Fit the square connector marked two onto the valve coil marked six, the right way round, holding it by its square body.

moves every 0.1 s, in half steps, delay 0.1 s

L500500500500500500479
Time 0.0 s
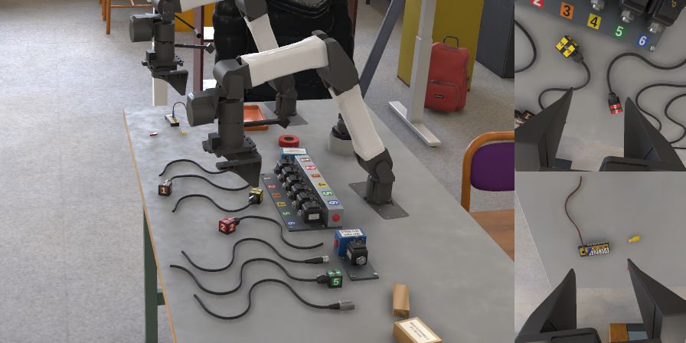C525 R453715834504600501535500406075 L505717695502600501535500406075

L492500488500490500500
L480502470499476502500
L464518444499456502500
L451544422499436502500
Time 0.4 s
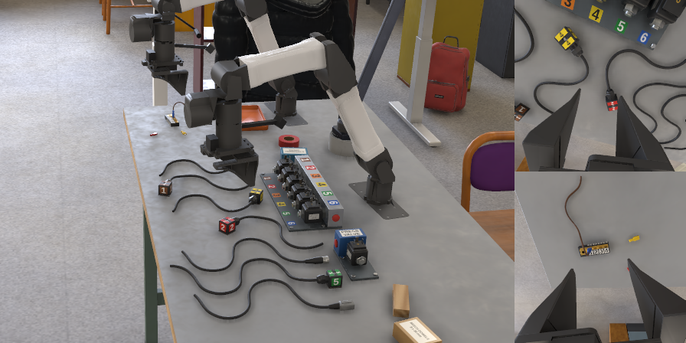C525 R453715834504600501535500406075 L502718690501600501548500412054

L452560418499434502500
L463560435500446500500
L480542462500468500500
L490520481
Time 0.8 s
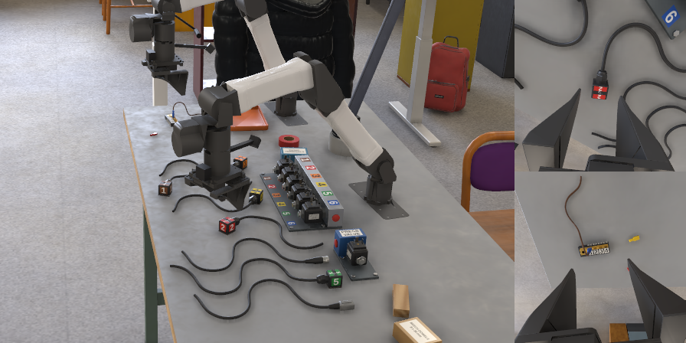C525 R453715834504600501535500406075 L495728678500600500575500434054

hold
L497504497500498500500
hold
L498504499
L498514499
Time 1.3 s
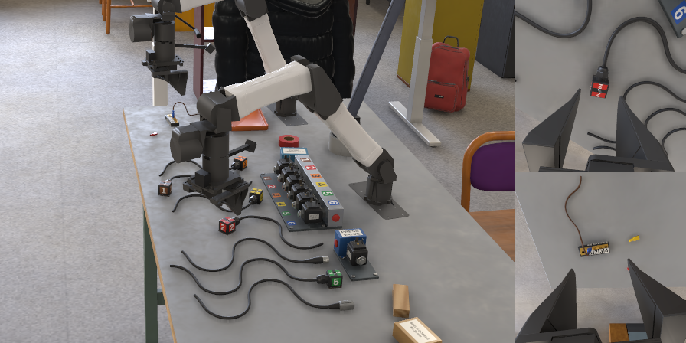C525 R453715834504600501535500406075 L494728677500600500576500435054

L498530496499498502500
L500544497
L503552500500498500500
L503540500
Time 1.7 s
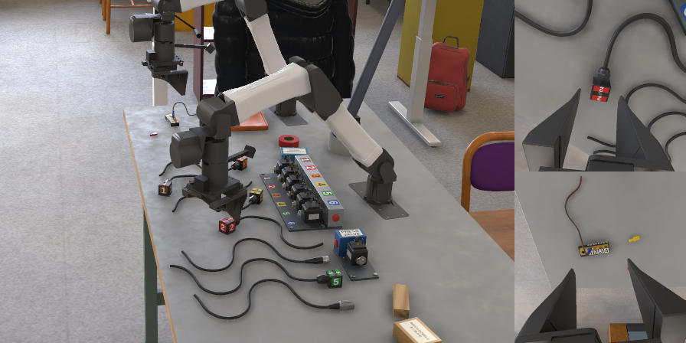C525 R453715834504600501535500406075 L494734677499600500576500435054

L500530500499498502500
L500518500
L501510498500498500460
L500502500500498500460
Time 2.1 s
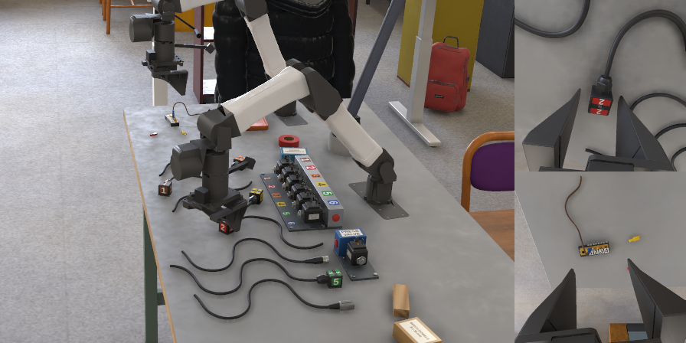C525 R453715834504600501535500406075 L494739677499600499576501436053

L500500500500498500460
L501502498500498500472
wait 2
L501478498
L501454498
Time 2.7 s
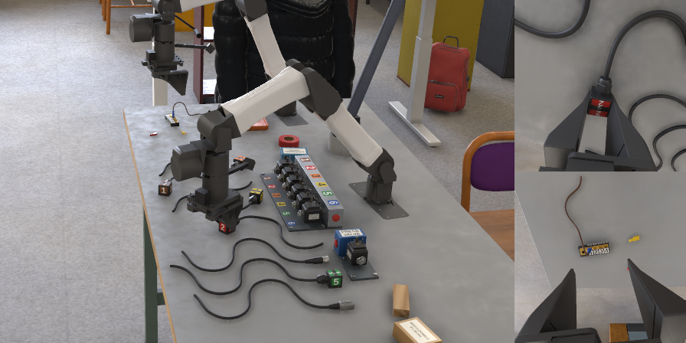C525 R453715834504600501535500406075 L494739677499600499577501436027

L498418499
L496390499497500503500
L495372496494500510500
L496370492489496519500
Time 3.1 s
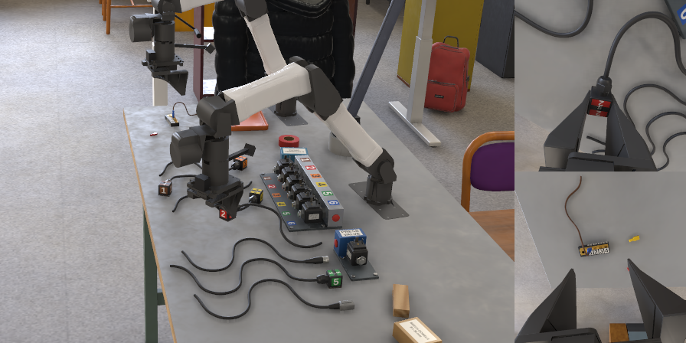C525 R453715834504600501535500406075 L494725677499600499576501436027

L496384492488484524500
L496408486491468524500
L493442474499442520500
L488470464506420515500
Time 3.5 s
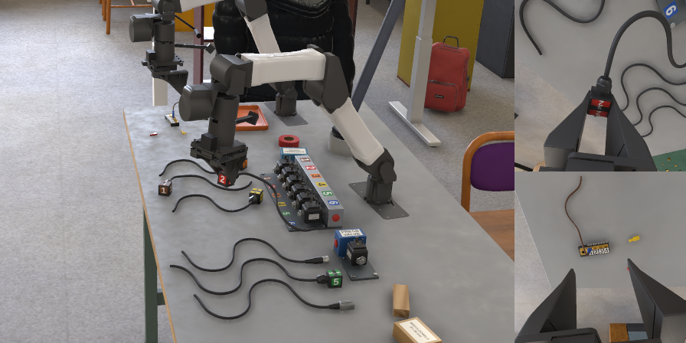C525 R453715834504600501535500406075 L492706675485599491584508446027

L483486457511406512500
L481492458512406510500
L482500459514408509500
L485514462515418504500
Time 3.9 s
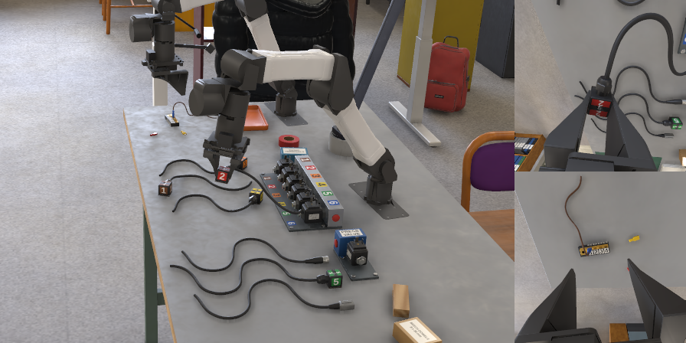C525 R453715834504600501535500406075 L489704667483598488599517502027

L492544472515442494500
L497574485516468484500
L501594496515486479500
L504600501514494478500
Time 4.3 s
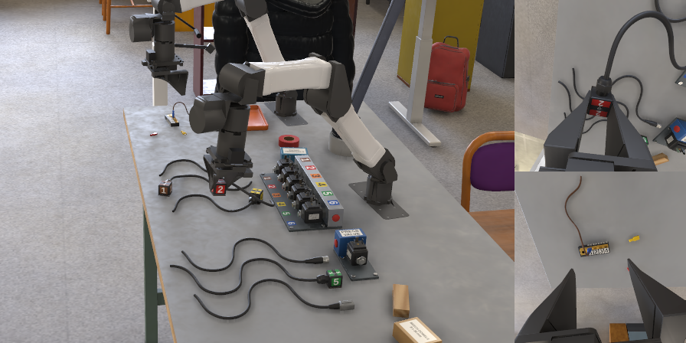C525 R453715834504600501535500406075 L487713663491599493593511536027

L506602500510498485500
L504602501
L503588505503500497500
L505568504
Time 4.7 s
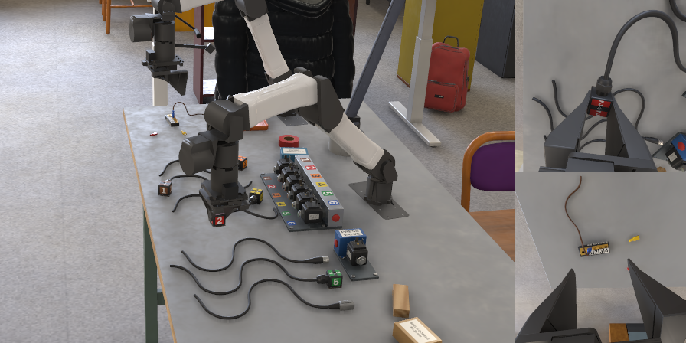C525 R453715834504600501535500406075 L488732663500600498593501538027

L503542500
L500526500500500500527
L500514503
hold
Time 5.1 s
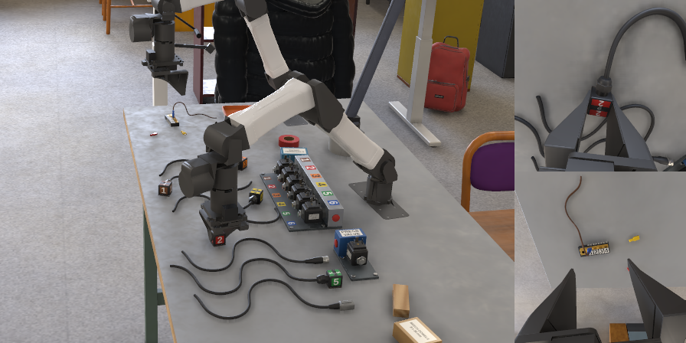C525 R453715834504600501535500406075 L488739663500600498592501538040

hold
L500504500500500500500
hold
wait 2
L502484501
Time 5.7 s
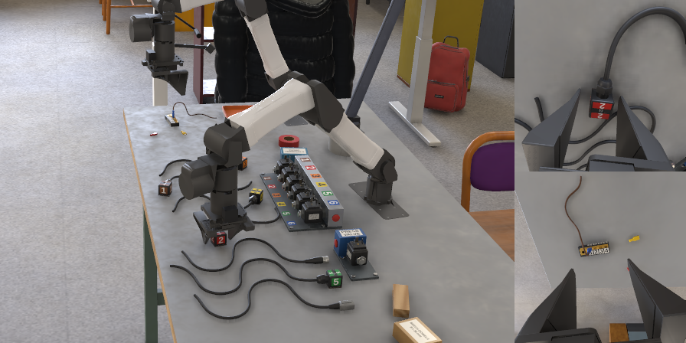C525 R453715834504600501535500406075 L488740663500600499593500538054

L502464501500502500500
L498444499500506500500
L497436497499516502500
L497452495499546502500
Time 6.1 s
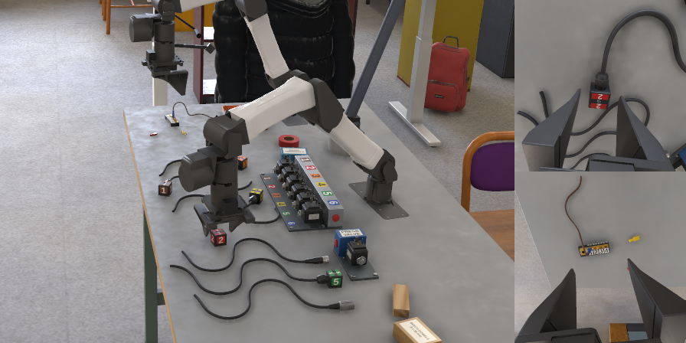C525 R453715834504600501535500406075 L488732663500600499594500534054

L500480497500576500500
L501502498500598500500
L502508501497608500500
L499504502496614502500
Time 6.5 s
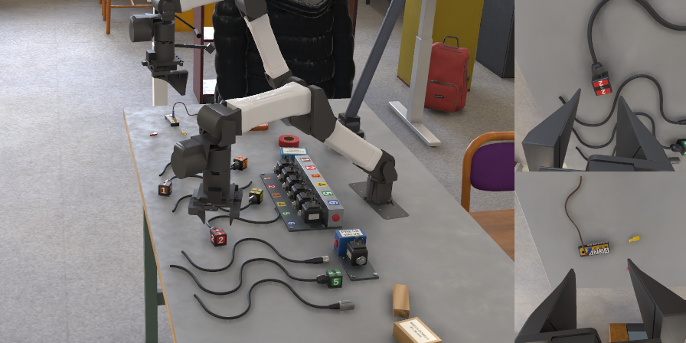C525 R453715834504600501535500406075 L488729662498600498597502478054

L497500500496614502500
L498500499494614500500
L501502498496612499500
L500502500495612496500
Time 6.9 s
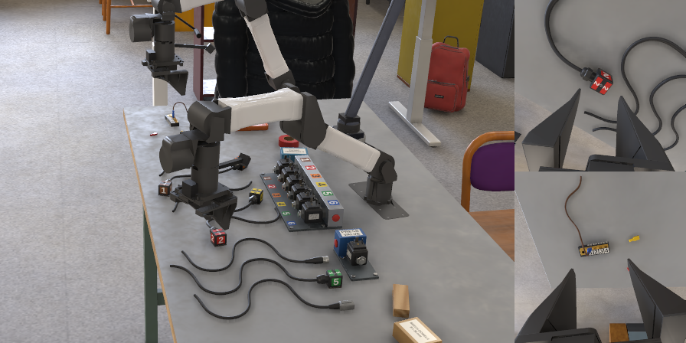C525 R453715834504600501535500406075 L488729662495600497557500418054

L500502500497614495500
L499504502498616493500
L500500500499614492500
L498494499501612493500
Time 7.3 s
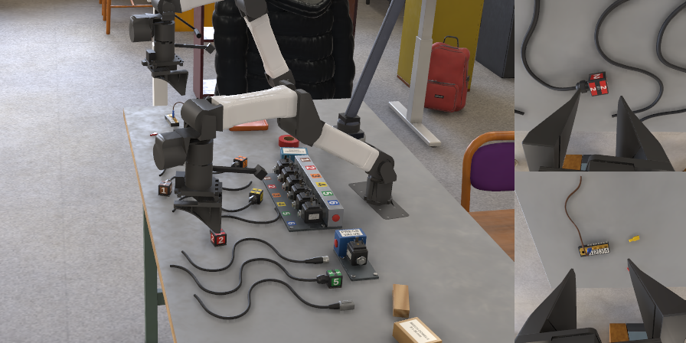C525 R453715834504600501535500406075 L488730662498600499486499401054

L497490497501614496500
L497492497501614498500
L497494500500610500500
L497496500499592502500
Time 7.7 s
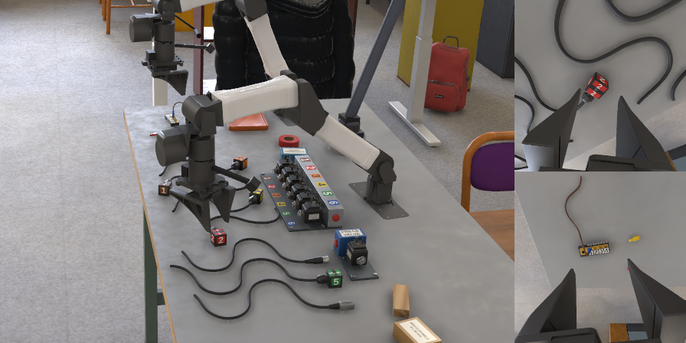C525 R453715834504600501535500406075 L488729661501600500423501436054

L497498500499568502500
L497498500499538502500
hold
hold
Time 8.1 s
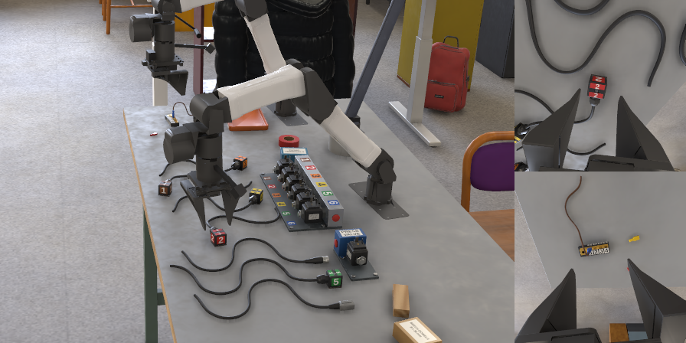C525 R453715834504600501535500406075 L488730662501600500408501462054

L500494500499502502500
hold
hold
L504508501497496503500
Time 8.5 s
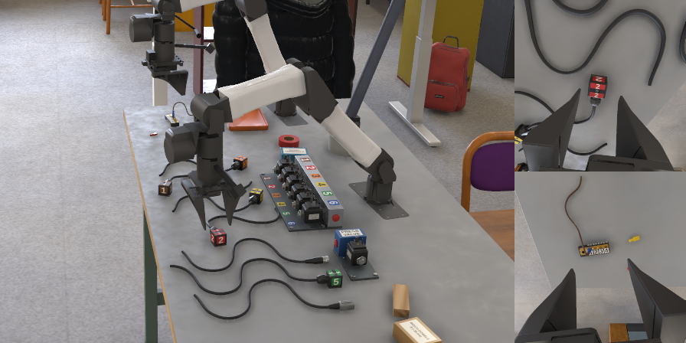C525 R453715834504600501535500406075 L488730662501600500407501462054

L510522501496494505500
L510534503496494505500
L506536502496496505500
L503528500
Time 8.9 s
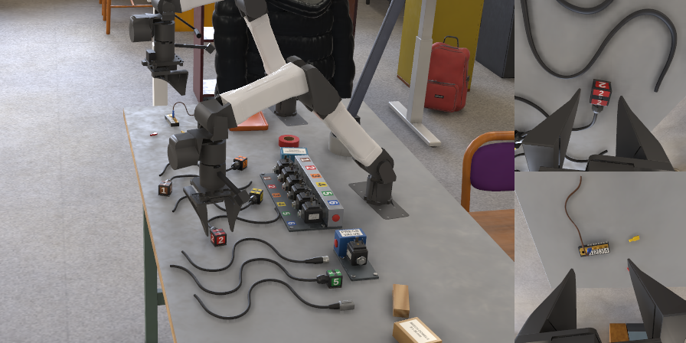C525 R453715834504600501535500406075 L490736662498600499409498459054

L501518498499498502460
L498506499499498502460
L501500496499498502460
L501500498498500499468
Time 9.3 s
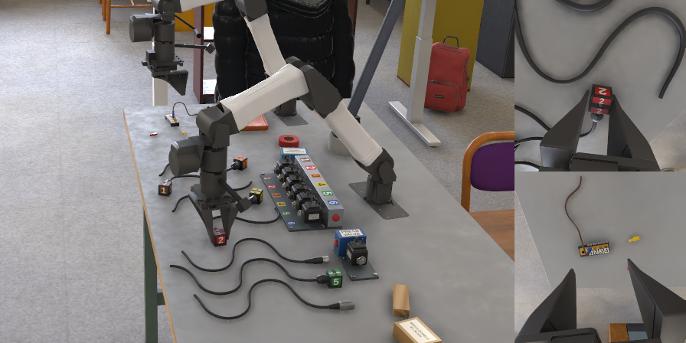C525 R453715834504600501535500406075 L490738662497600498409497458027

L502500501
L504500498500498500500
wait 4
L501480498
L501458498
